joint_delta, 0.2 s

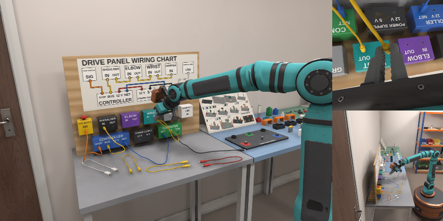R joints -31 -2 106 -2 29 3, 689 375 200, 64 37 -67, -49 87 0, 10. Camera -416 562 517, 95 -20 -24, -22 -98 -4

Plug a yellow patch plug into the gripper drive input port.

R530491500332531718490
